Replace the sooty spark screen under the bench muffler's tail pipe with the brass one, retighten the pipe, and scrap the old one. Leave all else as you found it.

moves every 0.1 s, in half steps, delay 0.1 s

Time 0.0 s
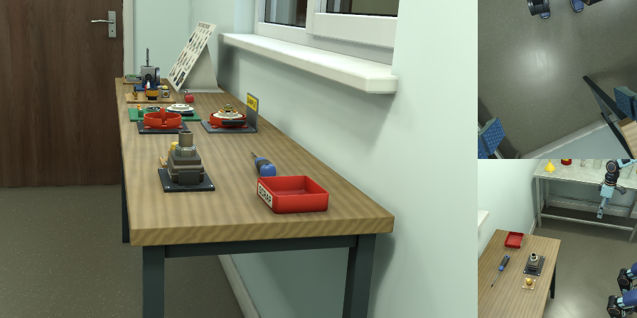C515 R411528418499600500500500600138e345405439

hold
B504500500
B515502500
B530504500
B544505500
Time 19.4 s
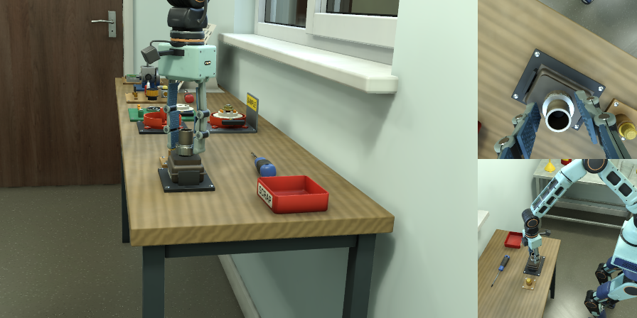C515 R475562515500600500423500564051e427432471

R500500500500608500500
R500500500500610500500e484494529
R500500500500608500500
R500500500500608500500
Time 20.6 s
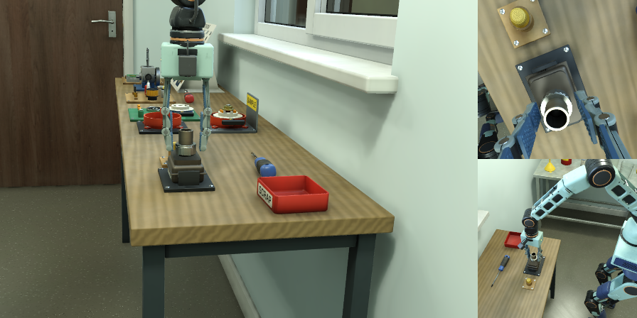C515 R475561515500600500600500501051e415430493

R500500500500606500500
R500498500500590500500
R500500500500570500476
R500500500500542500500
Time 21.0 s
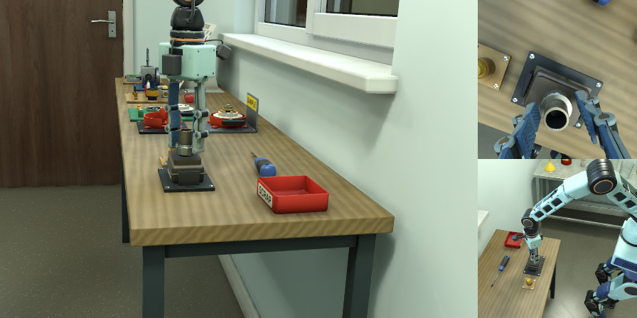C515 R475562515500600500573500432051e412432500

R500500500500520500500
hold
hold
hold
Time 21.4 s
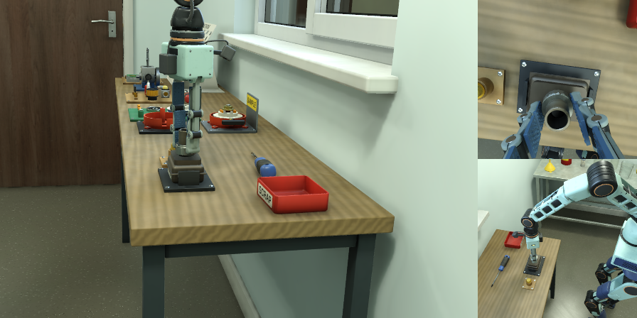C515 R475562515500600500558500418039e411433501

hold
R501500498500472498500
R501500498500442498500
R501500498500416500500e516490467
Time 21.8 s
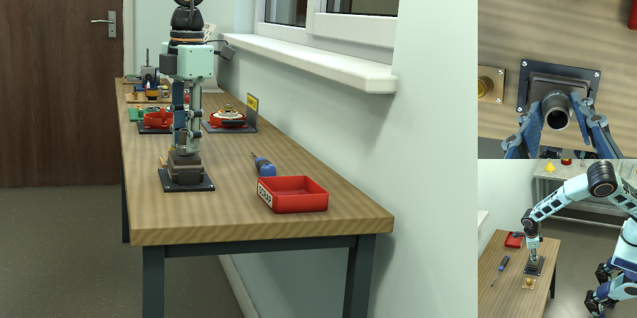C515 R475562515500600500559500420038e411433501

R501500498498400500500
R501500498498388499500
R501500498500388498500
R501500496500388498500
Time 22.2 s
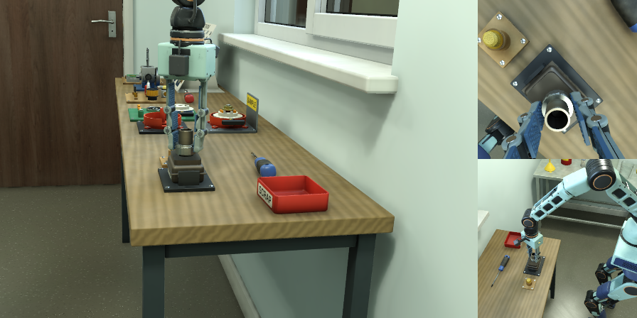C515 R474562515500600500598500482038e414431494

R503500495500390498500
R503500497500390498500
R503500497500388498500
R503500497500388498500
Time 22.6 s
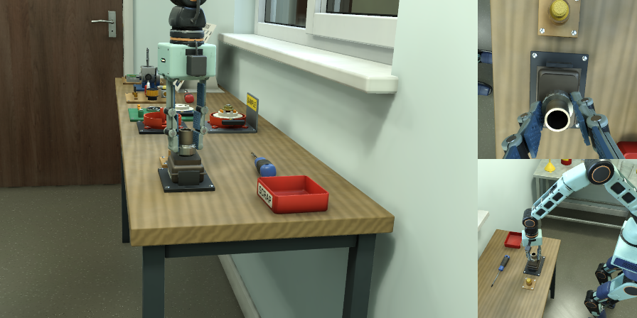C515 R474561515500600500580500561038e418430487

R505500497500388500500
R505500497500388500500
R505500497500390498500
R506500499500390498500e521506462
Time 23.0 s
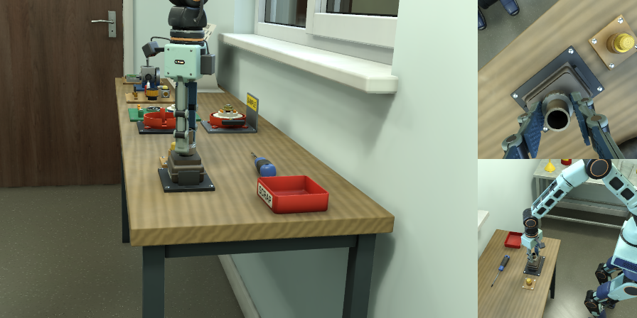C515 R474561515499600500509500600038e422430480

R506500499500388498500
R506500499500390498500
R506500499498390499500
R506498499498388499500
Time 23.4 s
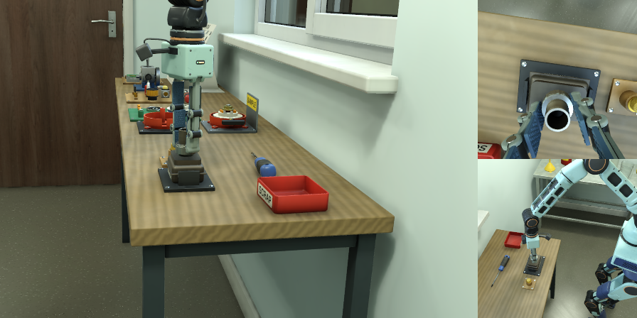C515 R474561515499600500434499575038e426432472

R506498499500388498500
R504498501500388498500
R504498501500390498500
R504498501500388498500
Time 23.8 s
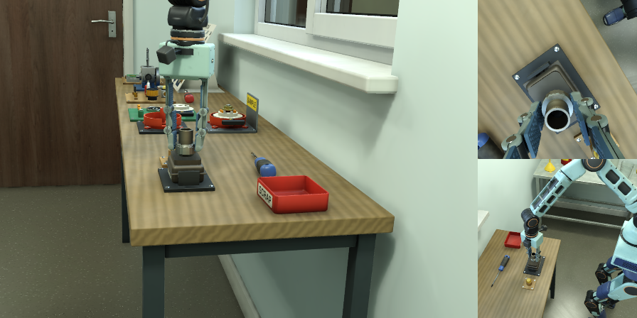C515 R475561515499600500400499502038e430434465

R504498501500388498500
R504498501500390500500e519520462
R502496501500388500500
R502496500500388500500
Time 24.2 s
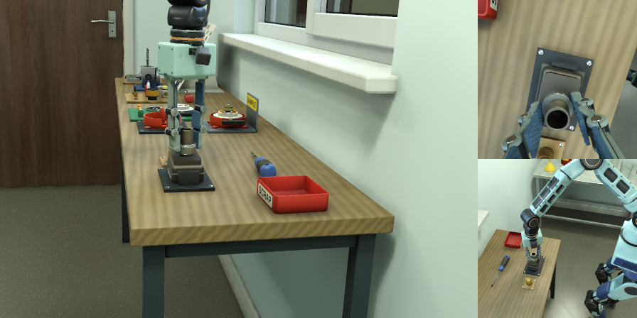C515 R475561515500600500431500428038e434438458

R502496500500388500500
R502496500500390500500
R502496500500390500500
R502496500500408500500
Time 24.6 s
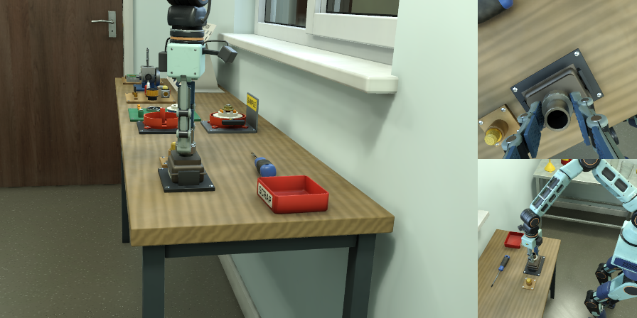C515 R475561516500600500507500400038e437443451

R502494500500428500500e509520479
R500496500498460500500
R500500500
R500500500500498500500
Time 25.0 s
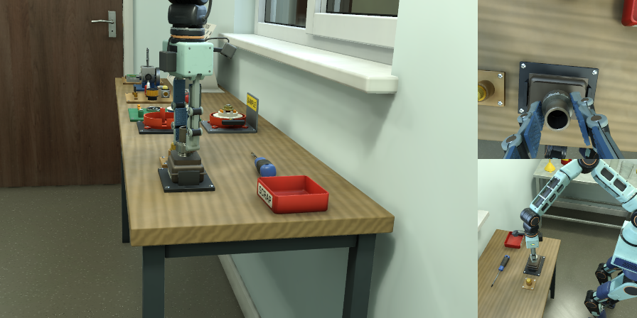C515 R475560515500600500556500417038e439446448

hold
R500496500
R500470500
R504444501
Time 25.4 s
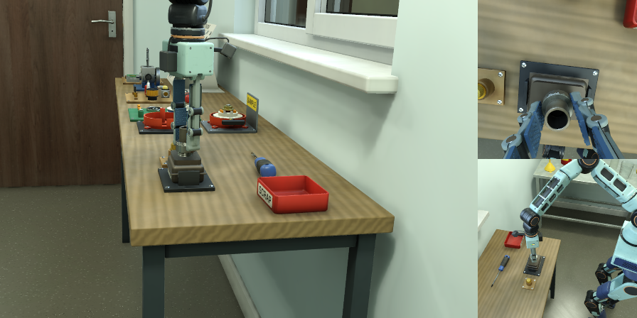C515 R475560515500600500557500418038e439446447

R531444507500508500500
R562464516500516500500
R579510519500518500500
R575552518500518500500
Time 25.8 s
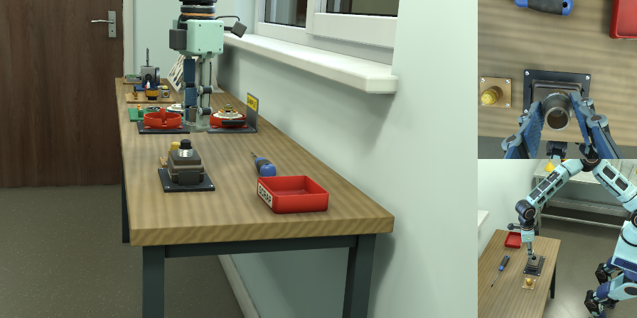C515 R482549517500600500552500414038e438444449

R555586513500518498500
R532600506500520498500
R513590503501520498500e518552514
R504572501501518498500e512538507
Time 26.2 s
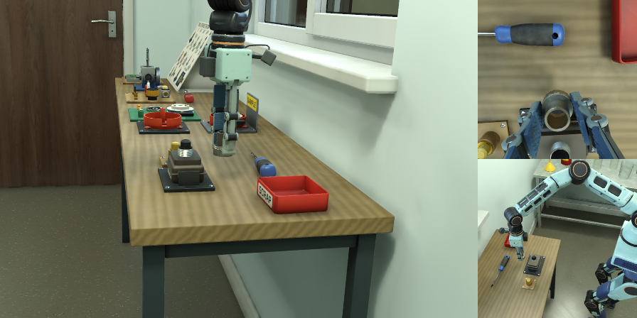C515 R494565520499600500539500408038e444459457

R500546500e507522504
R498524500500502498515e504514501
Re502506500
R500506500
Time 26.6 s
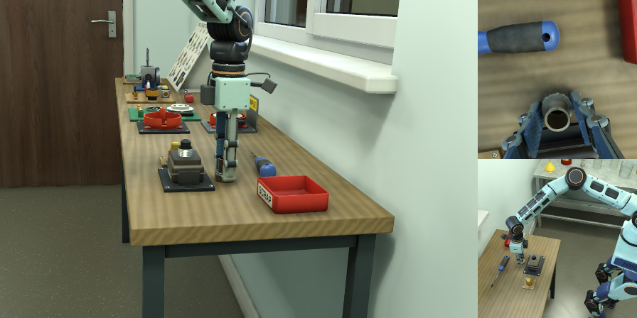C515 R494576520500600500532500405038e446465458

hold
hold
hold
hold
R500468500
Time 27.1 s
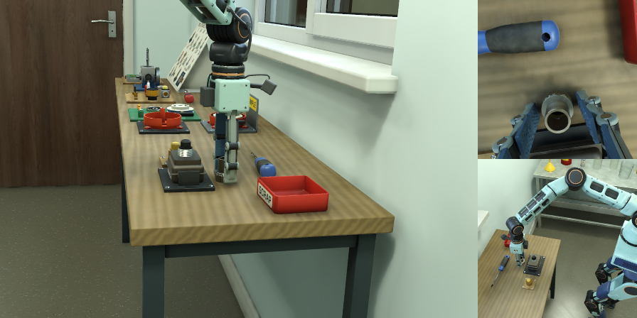C515 R494577520500600500532500405054e447465458

R498434499
R491406498
R478402495500500502482
R450418490
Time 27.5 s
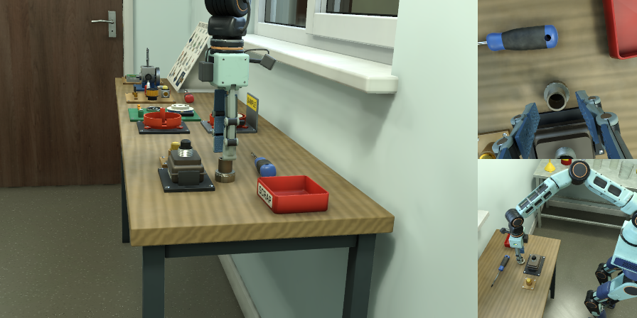C515 R493562520501600500532500405054e444458456

R421448481
R417480480
R432502484
R463508491
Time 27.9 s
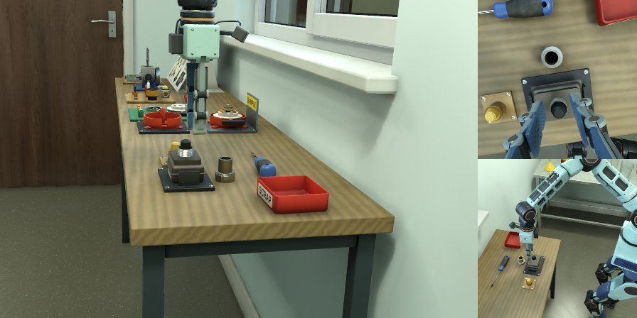C515 R478552516501600500532500405036e437443450

R489504497
hold
hold
R500516502500500500497
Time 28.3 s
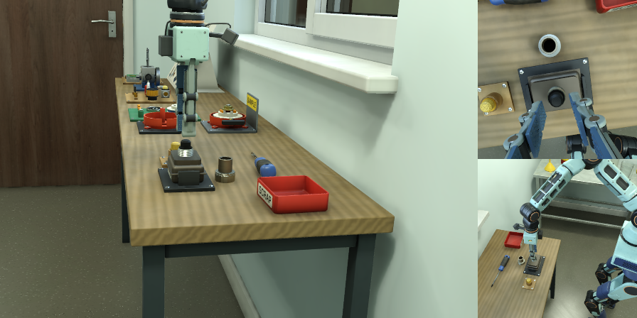C515 R475553515500600500532500405036e435440448

R500532502
R500534500
R498522500
R498510500
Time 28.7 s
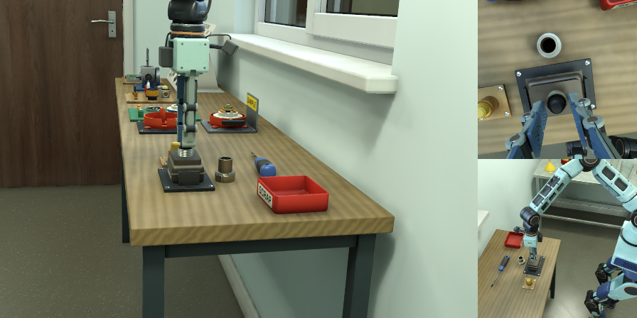C515 R475559515500600500532500405033e437443449

hold
hold
R502500500500500500484
hold
R500500500
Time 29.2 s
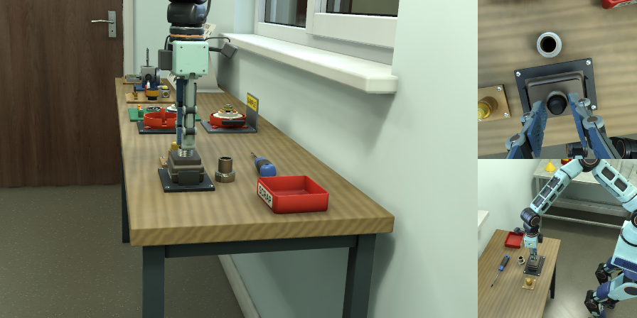C515 R475559515500600500532500405032e437444450

hold
hold
hold
R500486500500500500497e499498494
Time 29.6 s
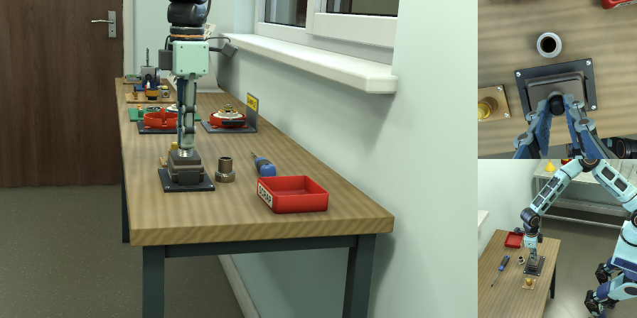C515 R475559515500600500532500405019e437444450

R500470500500502500497e494490491
R505450497500504500500
R516440490500506500500
R544458468500506500500
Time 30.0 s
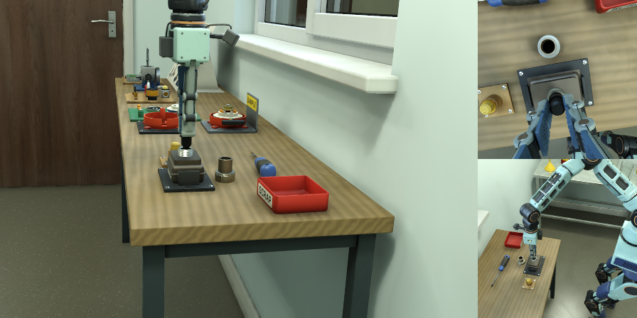C515 R475552515500600500530500405019e436441448

R572490449500506500500
R584524442500506500500
R578548448500506500500
R553572464500506500500
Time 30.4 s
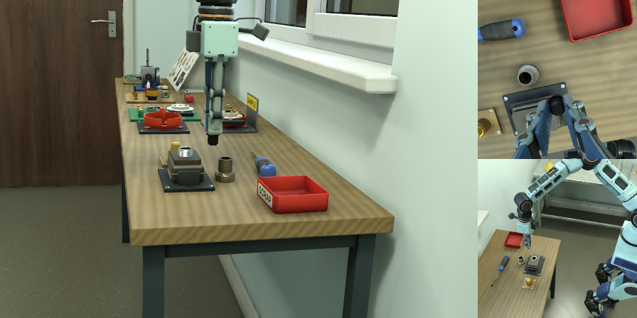C515 R490551505500600500526500403019e437444444

R532588478500508500500
R514582490500508498500
R503562497500506498500
R498536500
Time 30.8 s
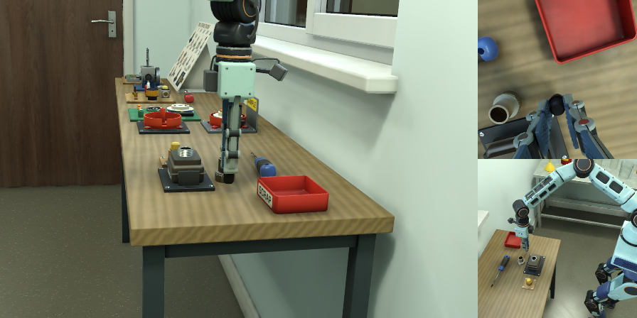C515 R496568500499600500520500402019e443455444

R500516500500502498517
R500506500
hold
hold
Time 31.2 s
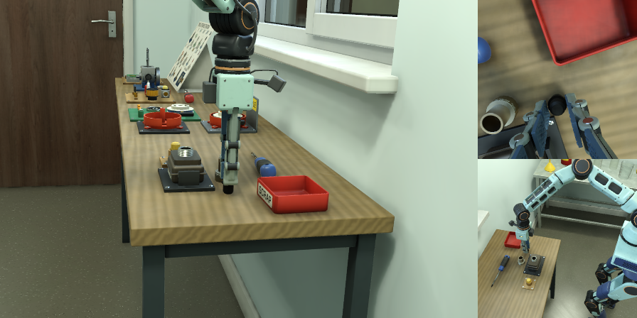C515 R496572500500600500519500402031e444457445

hold
hold
R499474502e496490493
R496446507
R484430525
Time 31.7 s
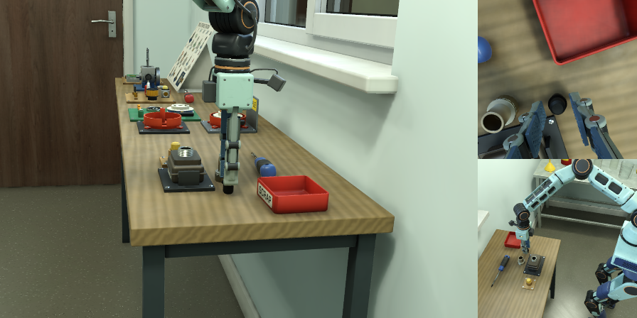C515 R496570501500600500519500402036e443457444

R469434549
R455448567
R448464579
R445480584
